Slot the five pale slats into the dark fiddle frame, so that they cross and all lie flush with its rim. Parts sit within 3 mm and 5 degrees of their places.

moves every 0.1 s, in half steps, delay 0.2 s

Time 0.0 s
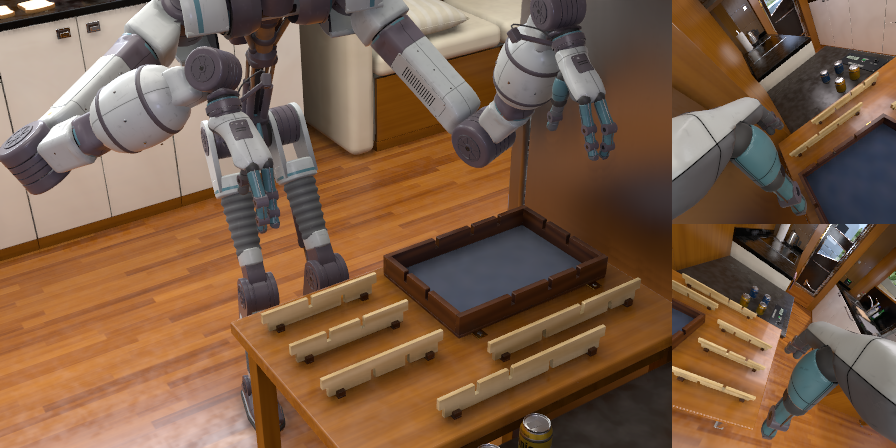C531 R456711626500600500541500409119t521486652i530630654m506630655e342706671 L608700665499600499460500592119t521513652i530370654m506370654e577739748

hold
B500499500
B500496500
B500491500
B501486500
B501482500
B501478500
B501475500
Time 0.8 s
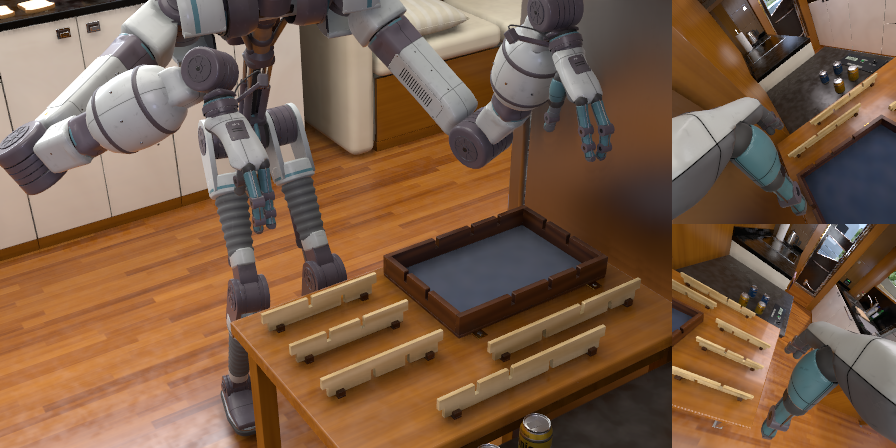C531 R452711624500600500541500409119t521486652i530630654m506630655e338706669 L604700663499600499460500592119t521513652i530370654m506370654e573739745

B501472500
B501469500
B501466500
B502464500
B502462500
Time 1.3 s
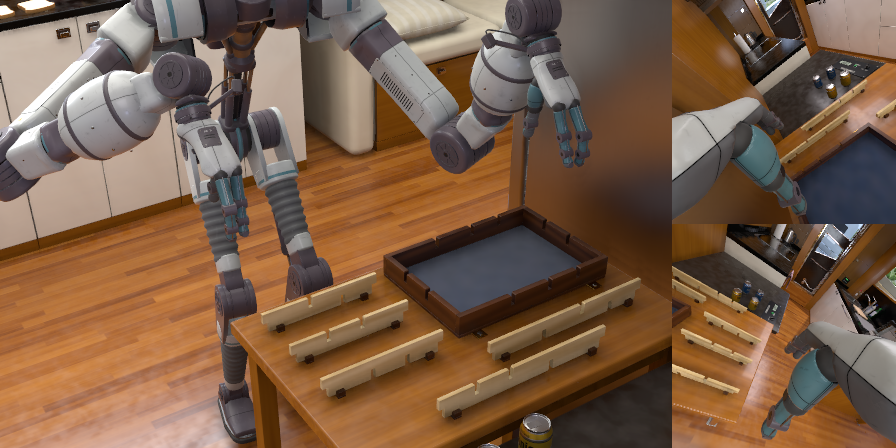C531 R439711618500600500541500409119t521486652i530630654m506630655e324706662 L591700657499600499460500592119t521513652i530370654m506370654e559739739

B502461500
B502460501
B502460501
B501461500
B501462500
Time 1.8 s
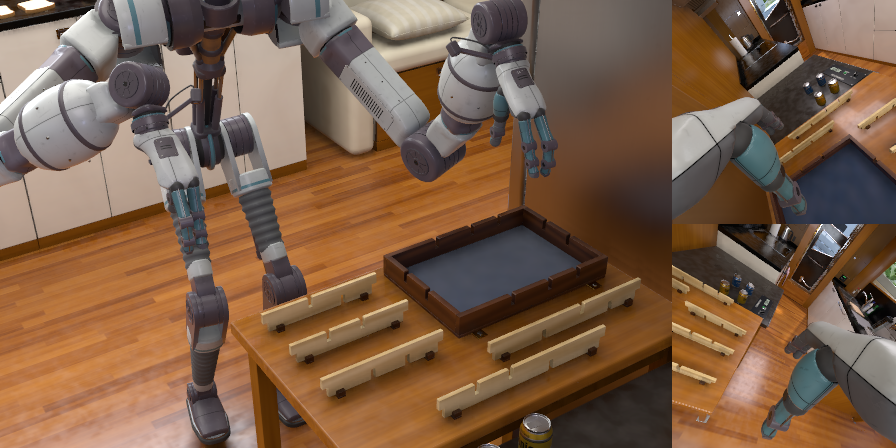C531 R421711608500600500541500409119t521486652i530630654m506630655e306706653 L573700647499600499460500591119t521513652i530370654m506370654e541739730

B501464500
B502466500
B502468500
B501471500
B501474500
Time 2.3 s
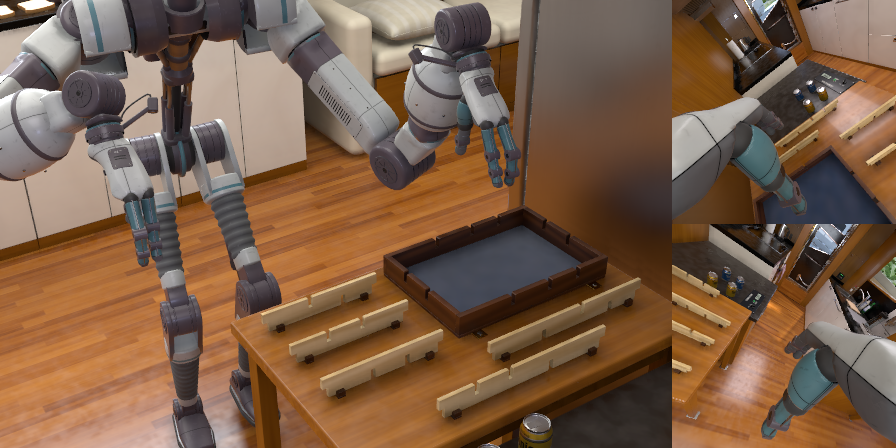C531 R404711600501600500541500409119t521486652i530630654m506630655e289706645 L556700639500600499460500591119t521513652i530370654m506370654e524739721

B501478500
B501482500
B500486500
B500490500
B500495500
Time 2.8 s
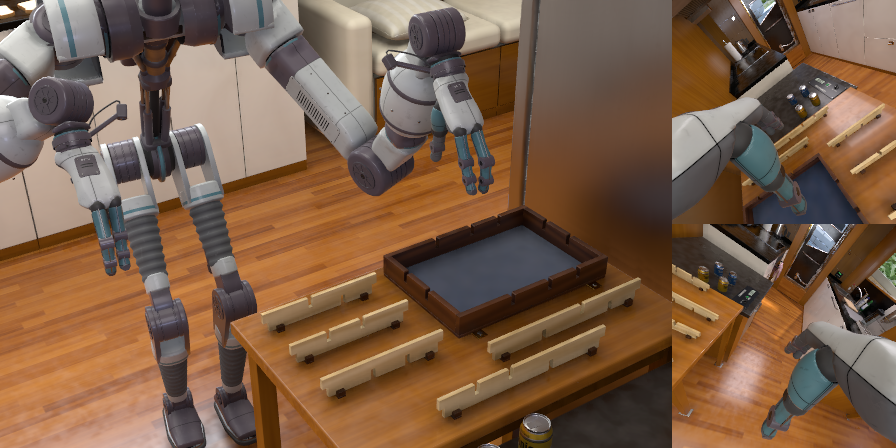C531 R393711594501600500541500409119t521486652i530630654m506630655e279706640 L545700634500600499460500591119t521513652i530370654m506370654e514739716

hold
hold
hold
hold
hold
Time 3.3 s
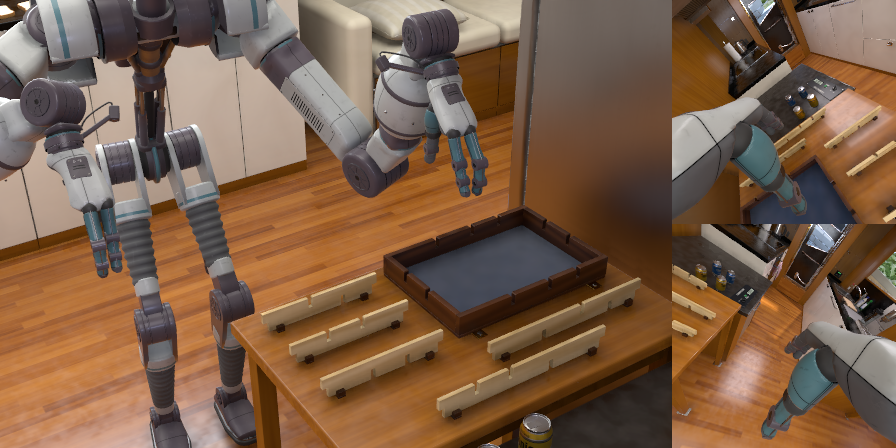C531 R392711594500600500541500409119t521486652i530630654m506630655e278706639 L544700633500600499460500591119t521513652i530370654m506370654e513739716

hold
Le525492522
Le549484544
Le560476557
Le559472559
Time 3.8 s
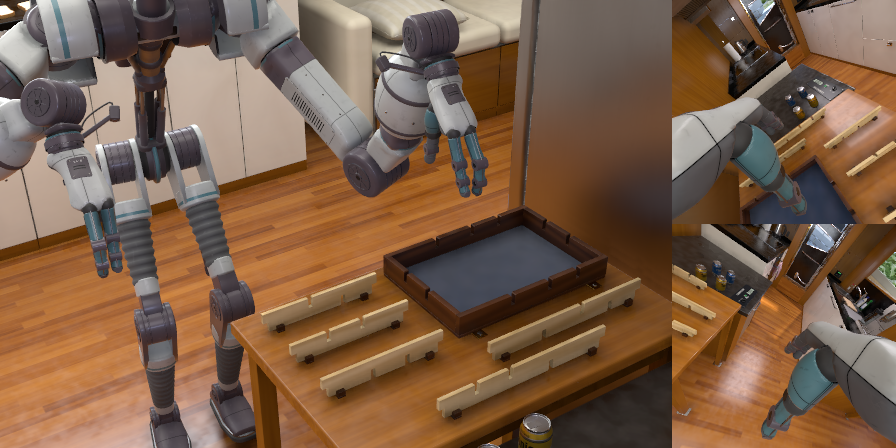C531 R391711594501600500541500409119t521486652i530630654m506630655e278706639 L543700633500600500460500591119t521513652i530370654m506370654e518737720

Le558468558
L500500500e556466557
Le556460557
Le554456556
Le551452554
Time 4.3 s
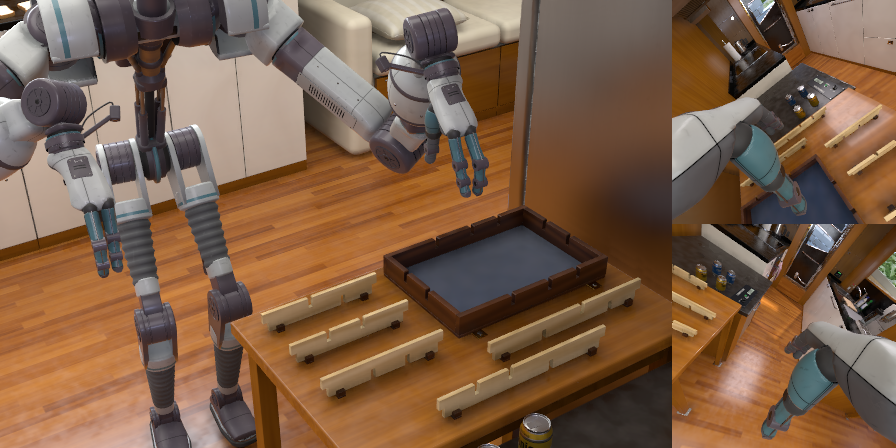C531 R392711594501600500541500409119t521486652i530630654m506630655e278706639 L543700633500600500460500591119t521513652i530370654m506370654e533728735

Le549450553
Le545446551
Le543444550
Le540440548
Le536440547
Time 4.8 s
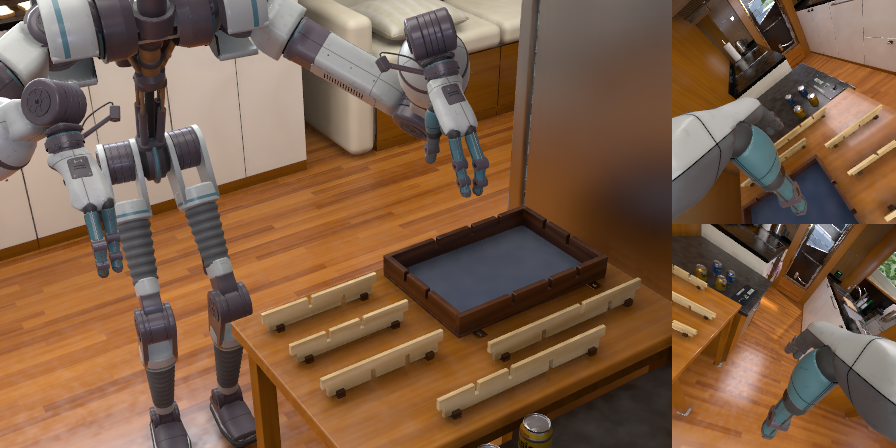C531 R392711594500600500541500409119t521486652i530630654m506630655e278706639 L544700633500600500460500591119t521513652i530370654m506370654e545714747

Le532438542
Le529440540
Le526440536
Le523440533
L502500501e520442531
